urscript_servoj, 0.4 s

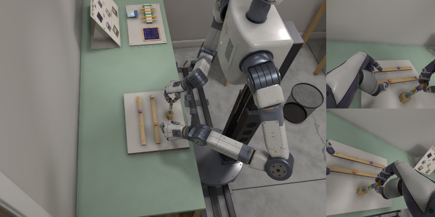R joints 5 6 -62 119 -32 -111 74, 339 -4 187, 0 0 -100, 91 -42 0, 5, tips 15 37 124, 24 57 125, 6 56 126, -10 43 56, -22 41 51. L joints -20 45 -21 124 33 -27 58, 381 132 192, 7 -74 -67, -100 -10 0, 20, tips 15 -22 124, 15 -71 126, 6 -43 74, -10 -41 66, -21 -39 59. Torso joints 895. Base. Camera 541 828 1388, -10 -55 -83, -99 14 3
servoj([0.0959, 0.1002, -1.0801, 2.0752, -0.5545, -1.9294, 1.2849]) # right
rq_move(242) # right
set_thumb([0.015, 0.037, 0.124]) # right
set_index([0.024, 0.057, 0.125]) # right
set_middle([0.006, 0.056, 0.126]) # right
set_ring([-0.010, 0.043, 0.056]) # right
set_little([-0.022, 0.041, 0.051]) # right
servoj([-0.3471, 0.7852, -0.3669, 2.1601, 0.5795, -0.4745, 1.0074]) # left
rq_move(202) # left
set_thumb([0.015, -0.022, 0.124]) # left
set_index([0.015, -0.071, 0.126]) # left
set_middle([0.006, -0.043, 0.074]) # left
set_ring([-0.010, -0.041, 0.066]) # left
set_little([-0.021, -0.039, 0.059]) # left
set_torso([0.895])
set_base([0.000, 0.000, 0.0000])

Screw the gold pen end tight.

servoj([0.1062, 0.1443, -1.0891, 2.1080, -0.5039, -1.8768, 1.2249]) # right
rq_move(243) # right
set_thumb([0.015, 0.036, 0.123]) # right
set_index([0.024, 0.059, 0.125]) # right
set_middle([0.007, 0.058, 0.125]) # right
set_ring([-0.010, 0.044, 0.055]) # right
set_little([-0.021, 0.041, 0.052]) # right
servoj([-0.3463, 0.7828, -0.3671, 2.1611, 0.5769, -0.4779, 1.0078]) # left
set_index([0.015, -0.071, 0.125]) # left
set_base([0.000, 0.000, 0.0001])
